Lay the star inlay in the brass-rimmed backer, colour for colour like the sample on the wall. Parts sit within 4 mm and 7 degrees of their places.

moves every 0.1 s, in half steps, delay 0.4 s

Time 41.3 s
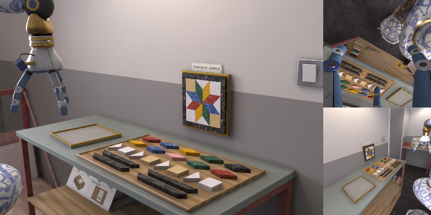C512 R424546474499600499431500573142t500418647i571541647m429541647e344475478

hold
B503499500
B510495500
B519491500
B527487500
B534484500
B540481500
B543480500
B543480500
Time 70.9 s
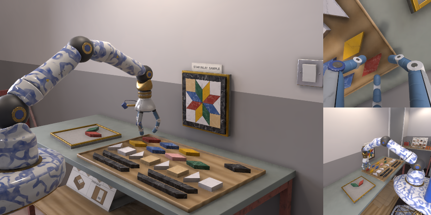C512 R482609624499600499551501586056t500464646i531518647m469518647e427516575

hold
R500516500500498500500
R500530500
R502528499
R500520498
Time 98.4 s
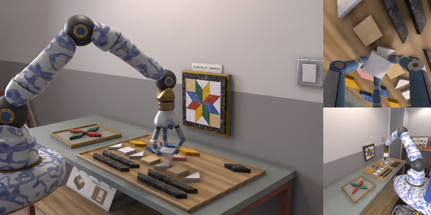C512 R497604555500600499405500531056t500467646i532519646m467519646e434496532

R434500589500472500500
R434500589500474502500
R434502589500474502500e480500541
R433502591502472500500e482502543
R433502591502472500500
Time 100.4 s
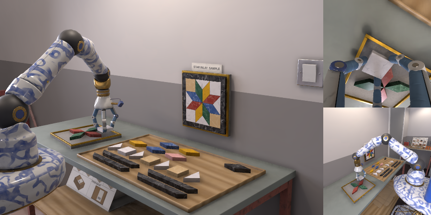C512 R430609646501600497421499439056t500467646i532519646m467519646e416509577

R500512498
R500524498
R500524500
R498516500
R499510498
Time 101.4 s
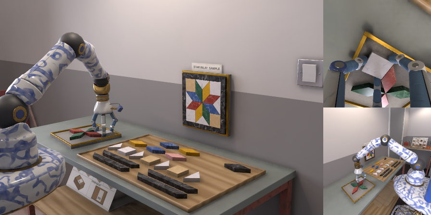C512 R430615646501600498421499439056t500468646i533519646m467520646e417511578

Rt500499500i501500500m499500500
Rt500499500i501501500m499501500
Rt500498500i501501500m499501500
Rt500497500i502501500m498501500
Ri502502500m498502500
hold
R500498498t500497500i499500500m500499500
R500488498t500497500i499499500m501498500
R500476500
R500462500
R503452497500502500500t500496500i502501500m498501500
R516462475500512500500t500494500i504502500m496502500e493472478
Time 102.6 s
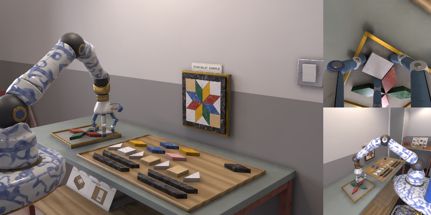C512 R430614646501600498421499439065t500462646i536521647m464521646e416511578

R530480450500524502500
R546490427500536502500
R558494409500544500500m499501500
R562496403500546500500
R562498403498548500500
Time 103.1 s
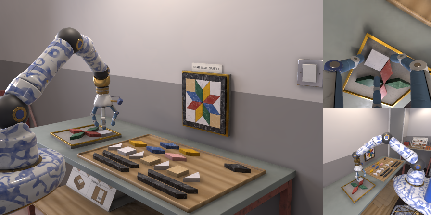C512 R432605643501600499417500445071t500456646i537522647m462521646e415504572

R562500403498548500500
R562500403500546500500
R562502403500546500500
R562504403498548500500
R562506403498548500500
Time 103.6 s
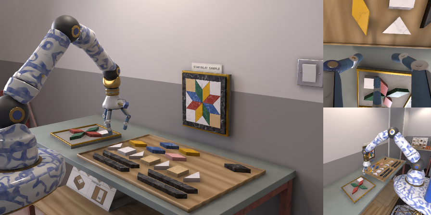C512 R448604618500600499401500484074t500455646i539522646m461522646e418494557

R562506403500546500500
R562508403500546500500
R562510403498548500500e516502477
R562514403498548500500e519504480
R559516407500544500500e523508479
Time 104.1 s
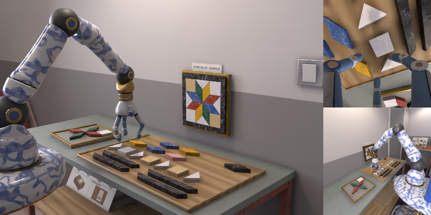C512 R465605591500600499404500529074t500455646i539522646m461522646e421491546

R549516423500538500500e523510481
R536514443498528500500
R519508470499514498500
R506502491
hold
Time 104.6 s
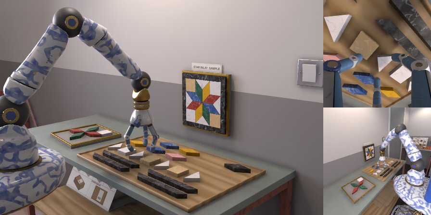C512 R480608568499600500423499564074t500455646i539522646m461522646e426492541

R500498502500500500500
hold
R500502500
R500514500
R502528500
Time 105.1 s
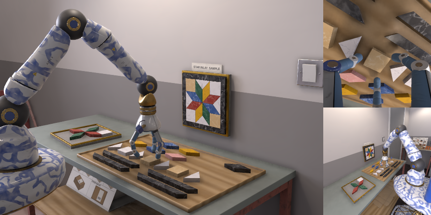C512 R485610560500600500433500574074t500455646i539522646m461522646e428493539

R501528502
R500520500
hold
R500502500
hold
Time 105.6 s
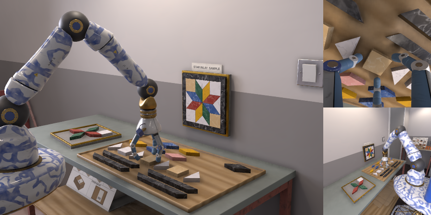C512 R485615560499600500433500574074t500455646i539522646m461522646e431495539

Rt500504500i496498500m504498500
hold
Rt500505500i496498500m504498500
Rt500504500i496497500m504498500
Rt500504500i496497500m504498500
Rt500504500i496497500m504498500
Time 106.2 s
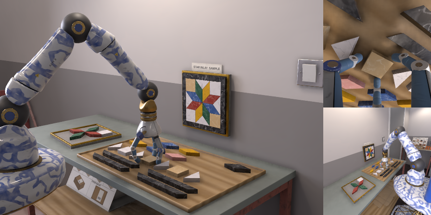C512 R485616560500600500433500574073t500456646i538522647m462522646e431496540

Rt500504500i500501500m499500500
Rt500504501
Rt500500501i498500499m502499499
Rt500502499i493496498m507496498
Rt500506498i489493498m511494498
